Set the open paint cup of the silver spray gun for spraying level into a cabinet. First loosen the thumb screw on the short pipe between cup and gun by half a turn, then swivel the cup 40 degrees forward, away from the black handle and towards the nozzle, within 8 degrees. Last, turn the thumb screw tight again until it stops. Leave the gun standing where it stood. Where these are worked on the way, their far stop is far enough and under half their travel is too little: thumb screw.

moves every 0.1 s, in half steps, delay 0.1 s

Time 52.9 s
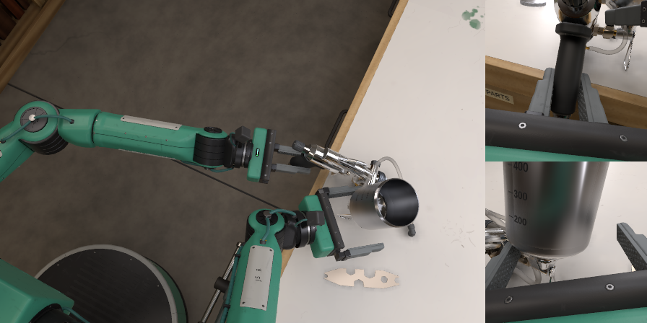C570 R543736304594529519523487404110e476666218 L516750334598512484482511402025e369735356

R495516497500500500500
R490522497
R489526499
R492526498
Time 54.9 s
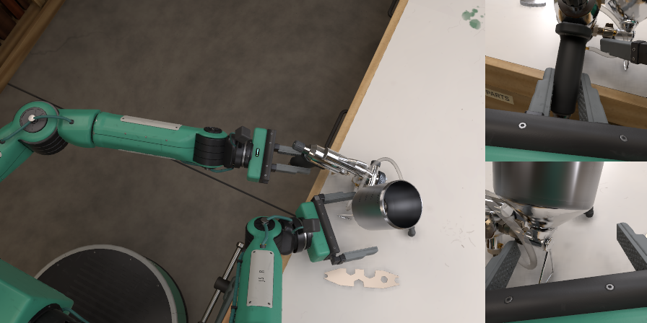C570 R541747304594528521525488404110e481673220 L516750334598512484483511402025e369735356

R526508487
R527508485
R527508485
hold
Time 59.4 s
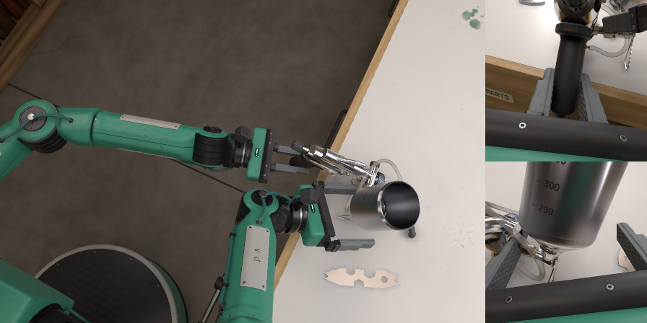C570 R539735304594534504514471405110e477666224 L515750334598512483482511402025e368734356

R515486494e515524481
R518494492e518526485
R513500493e514520492
R507502495
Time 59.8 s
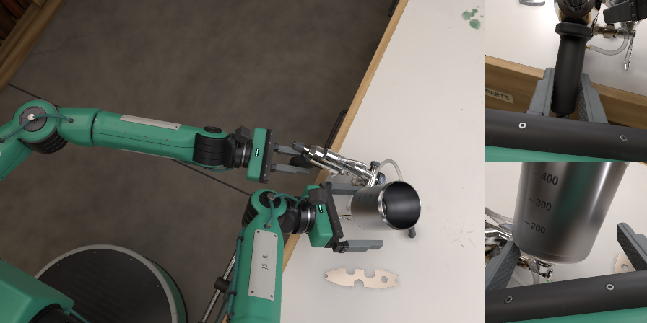C570 R543734303594535504515471405110e480670220 L515750334598512483482511402026e368734356

R499506497
R495510497
R492516498
R489522499
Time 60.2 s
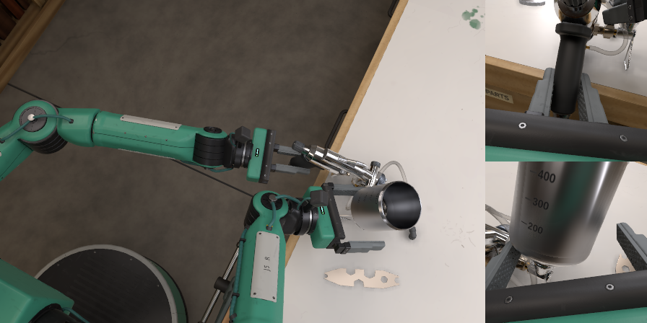C570 R543735303594533504514472405109e480671220 L515750334598512483482511402025e369734356

R487528499
R482532499
R478536499492498507500
R478540499
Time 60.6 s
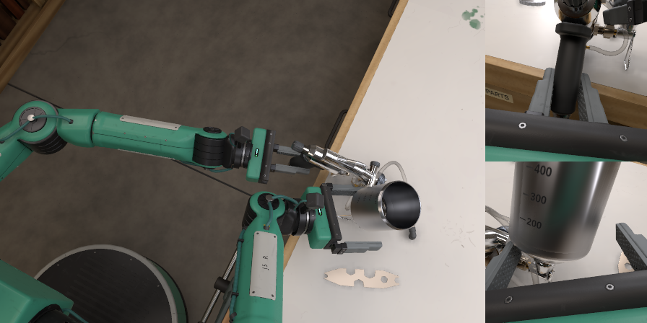C570 R542735303595531503511476404108e481672221 L515750334598512483482510402026e368735356

R479540500
R482540499 L505498498
hold
hold
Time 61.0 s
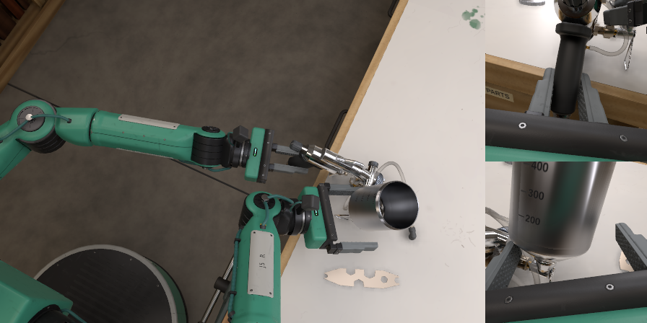C570 R541736303596529503509478403107e482673222 L514750335598512483482510402025e368734357

R484538500
hold
R484536500
R488524500
R493510501
R497498501
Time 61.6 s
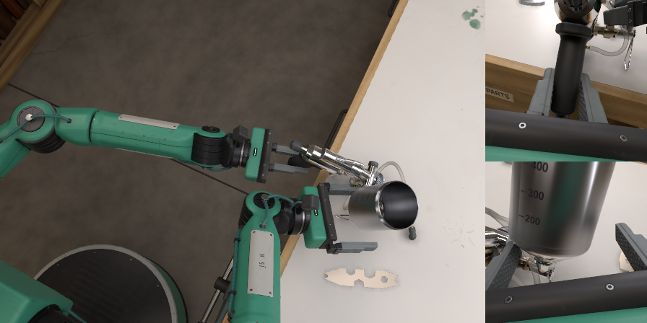C570 R541736303595530503510477403108e481672222 L514750335598512483482510402025e368734357

R497486501
R483478502 L504496497
R469474499496494503500
R471476495503488506500
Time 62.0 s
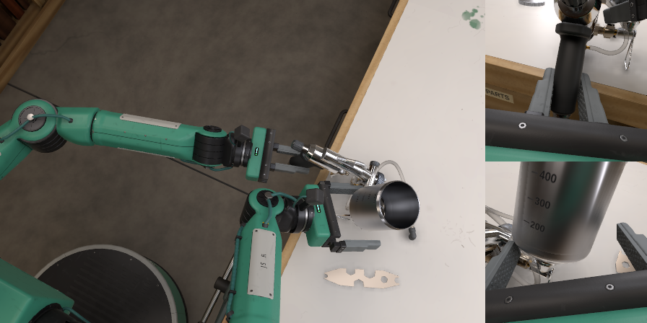C570 R540733304594534503514472405110e478669219 L515750335598512483482510402026e368734356

R483480493510480510500
R490482492514474512500
R488480493516468513500
R488478493517468514500
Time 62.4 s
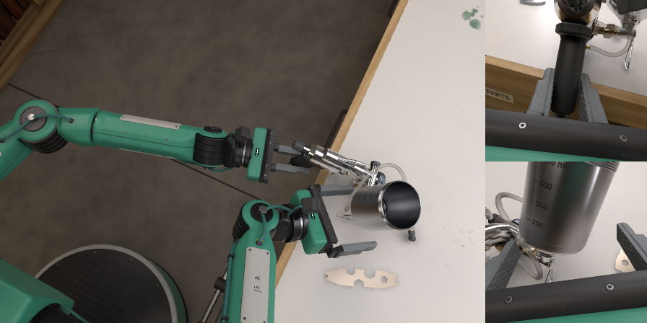C570 R537729302589540520530480407110e476674202 L515750335598512483482511402026e368734356

R488478493518468517500
R494478494517470519500
R498478495518474521500
R508482498518482526500
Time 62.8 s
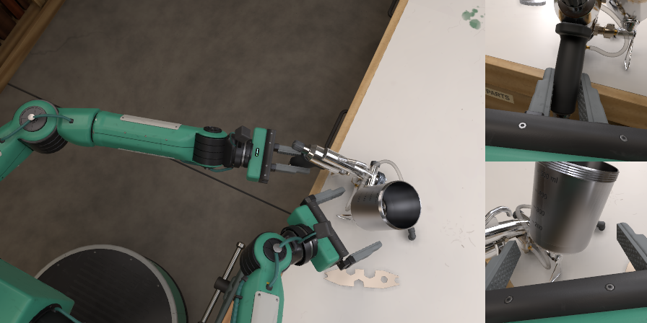C570 R536725301577547544552497414110e471679187 L515750335598512484482511402026e368735356

R515484502517488532500
R522484505515492536500e502500501
R526486507515494536500
R532494513513496535500
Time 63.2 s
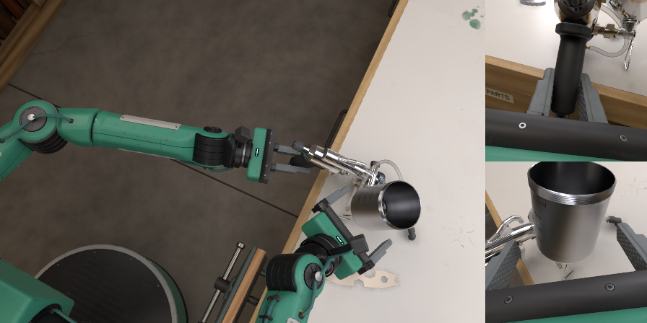C570 R540722302560557556557519420110e470679186 L515750335598512484482511402026e368735356

R536504522512496532500
R535518531509496525500e555556528
R533526534506498517500e549544536
R519520524
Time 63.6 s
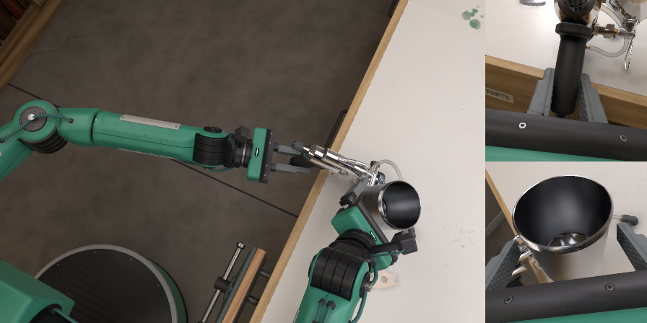C570 R548725307545564562553537424110e480689191 L515750335598512483482511402025e368735356

R505506507
hold
R495496497500500500460
R496498498500500500460
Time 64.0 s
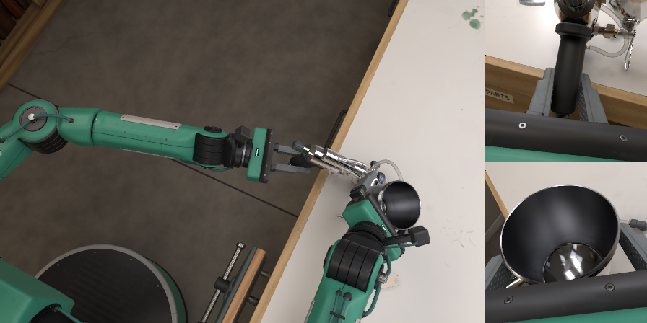C570 R549726309544564563552538424110e481690192 L515750335598512483482511402025e368735356

R498498499500500500460
R498498499500500500460
R496496500501500498490
R496496500501500498490
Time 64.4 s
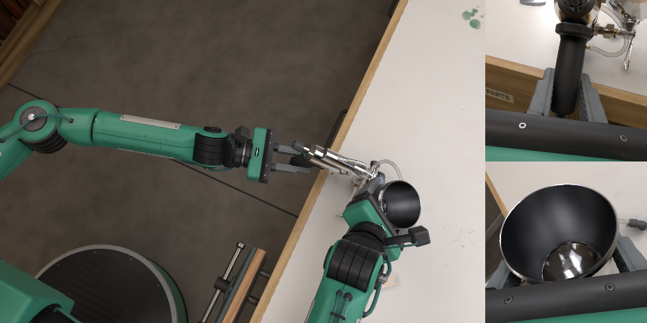C570 R549727309544564563552538424084e481690192 L515750335598512484482511402026e368735356

R496496500500500500490
hold
hold
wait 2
L496496498503500499540
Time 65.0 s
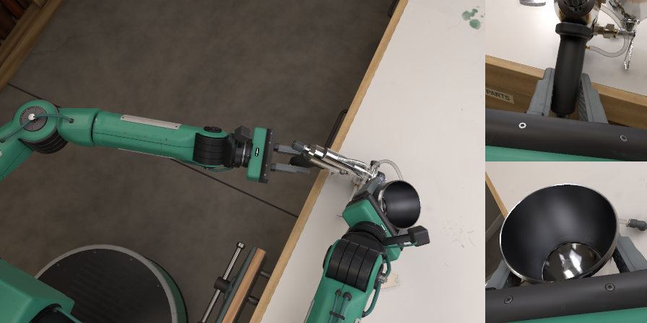C570 R549727309544564562552538424084e481690192 L515750335598512483482510402025e368735356

L496496498503500499540
L496498498500500500537
R498498499502500501500 L496500498
hold
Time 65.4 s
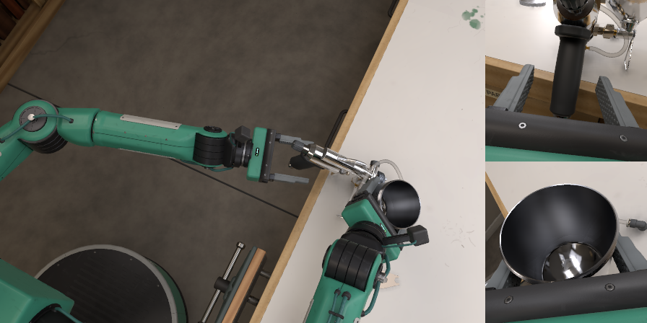C570 R549727309544564562552538424084e481690192 L515750335598512483482511402070e368734356

hold
L494498499
L489496499
L478496502
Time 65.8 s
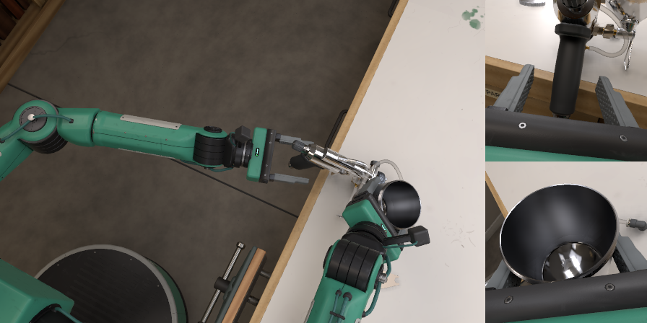C570 R549727309544564562552538424084e481690192 L515750335598512483482511402070e368735357

L462496502
R496496500 L444492506
R496494500502500501500 L426486510
R499490502 L415478513
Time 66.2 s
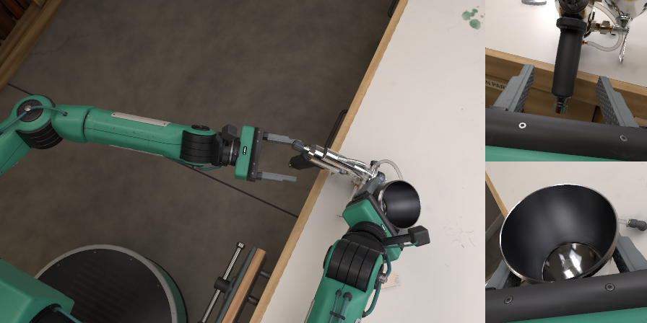C570 R549727309544564562552538424084e481690192 L505748336598512484482511402070e359745365

R504486502 L414470512
R510484508504504502500 L420466508e440504547
R517482514505506503500 L430466507e448492540
R524484522506506501500 L444468506
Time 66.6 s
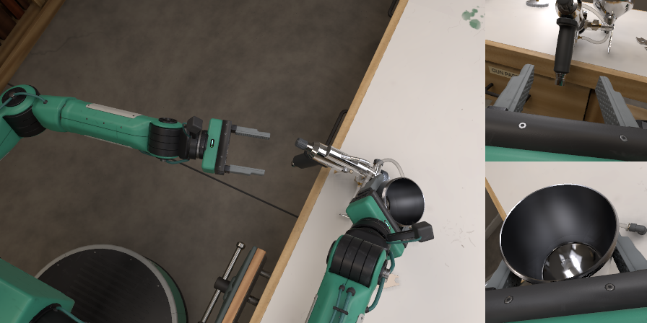C570 R552726311545565561551537422084e482689195 L489742339598512484483511402070e345749375

R529484525506508501500 L460474503
R531488526506508501500 L475482500
R527488526506508501500
R521494521504506500500e510490535
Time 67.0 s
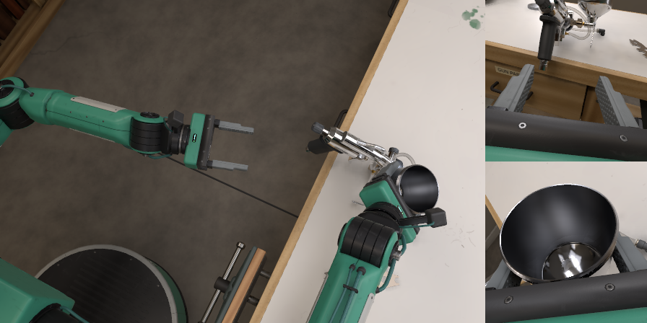C570 R559725317549565558546537419084e485686204 L483739340598512484482511402070e341748378

R513494514e508492527
R505496507505502498500e507500516
R498496504e507506508
R496498500504500500500
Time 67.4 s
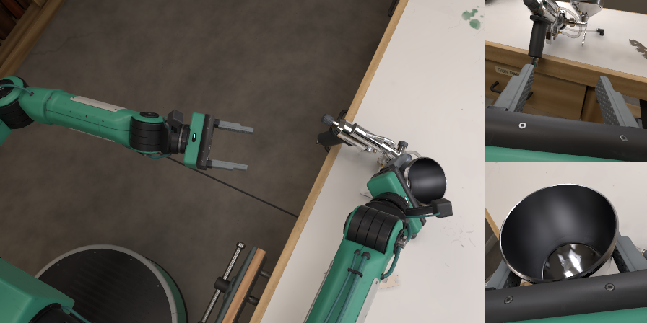C570 R562726320552563557545536418084e485683208 L484739340598512484482511402070e341748378

R494496499
hold
hold
hold
hold
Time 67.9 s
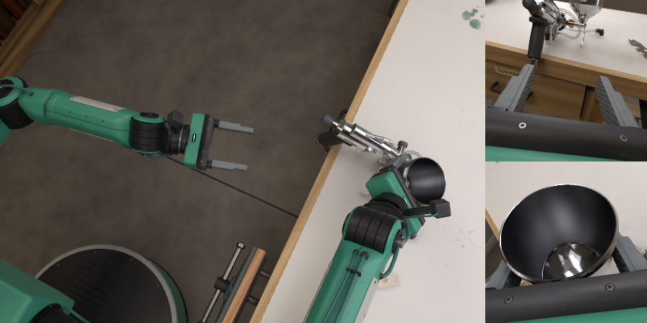C570 R562726320552563557545536419084e485684208 L484739340598512484482511402070e341748378

hold
L496496500
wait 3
R496498500504500502510
R496498500502500501504
hold
hold
L496498498
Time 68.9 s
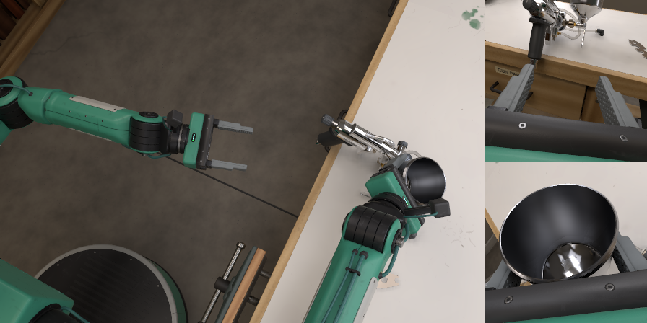C570 R562726320552563557546536419084e485684208 L483739340598512484482511402070e341748378

hold
hold
R498498499502500501500
R498498499502500501521
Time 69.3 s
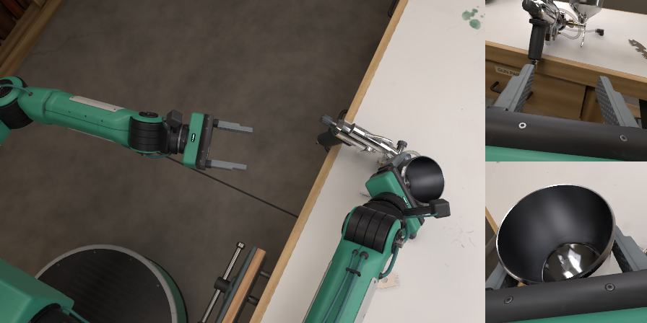C570 R562726320552563558545537419089e485684208 L483739340598512484482511402070e341748378

hold
hold
hold
hold
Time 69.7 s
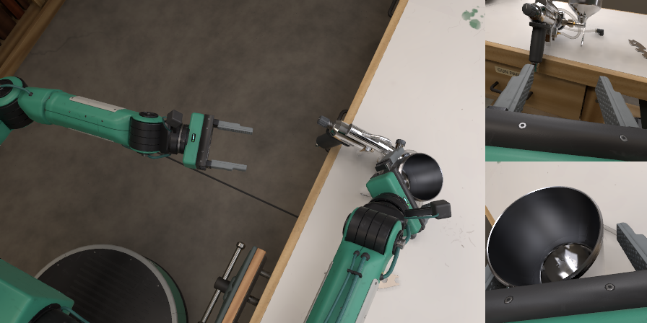C570 R562726320551563558545538419110e485684208 L483739340598512484482511402070e341748378

hold
R484482487
R471464475
R460450464
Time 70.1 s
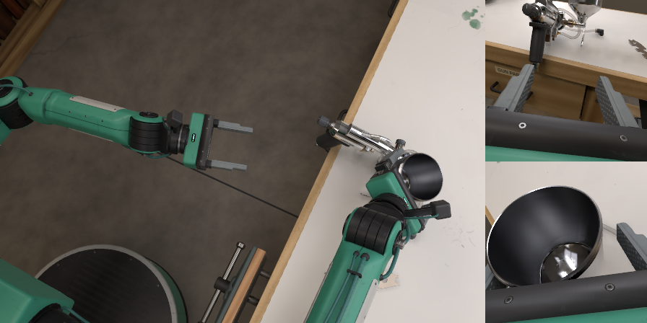C570 R560725318551563558545538419110e484684204 L483739340598512484482510402070e341748378

R458446461e476488461
R458444461
R459444459
R460448460
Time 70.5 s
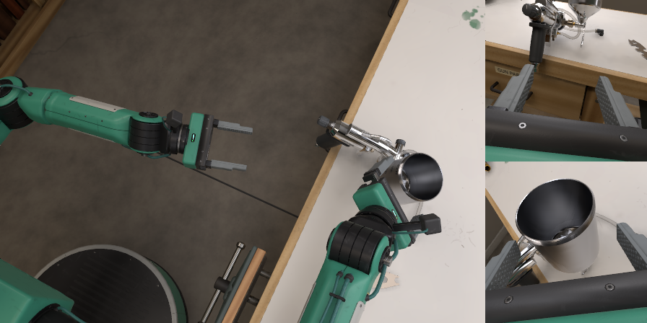C570 R552714310552563558545538419110e478682195 L483739340598512484482511402070e341748378

R464450462
R469456469e479490477
R473464474e482490483
R484478484
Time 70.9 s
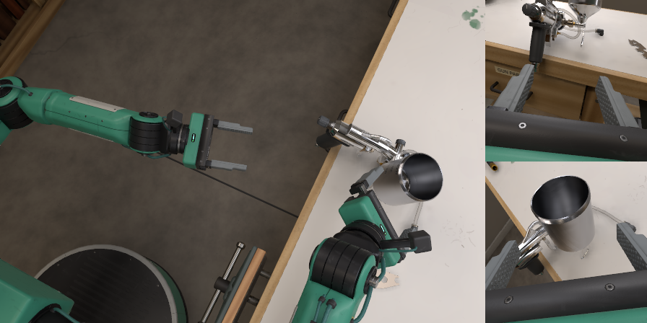C570 R546705303552563558545538419110e473680188 L483739340598512483482511402070e341748378

hold
hold
hold
hold
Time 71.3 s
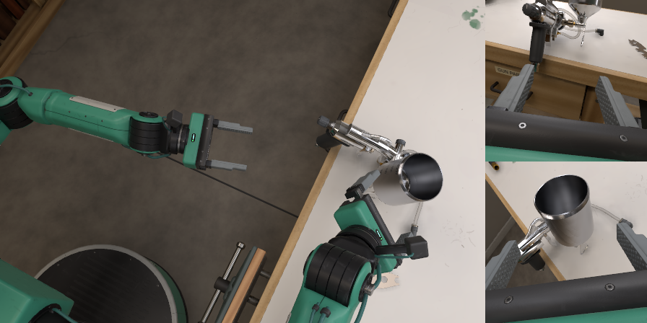C570 R545703302552563558545538419110e473680188 L483739340598512484482511402070e341748378

hold
hold
hold
hold
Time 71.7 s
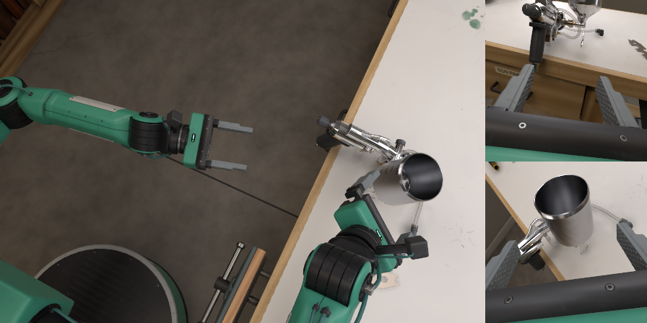C570 R545703301552563558545538419110e473680188 L483739340598512484482511402070e341748378

hold
hold
hold
hold
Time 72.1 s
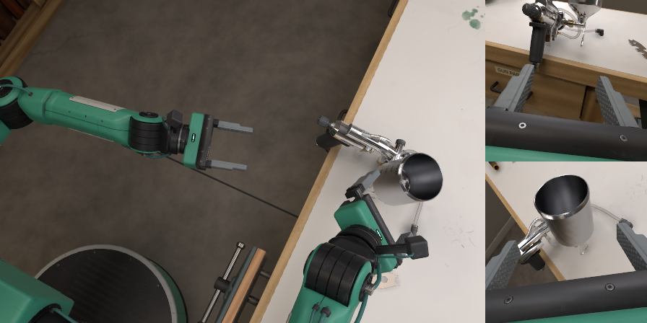C570 R545703302552563558545538419110e473680188 L483739340598512484482511402070e341748378

done
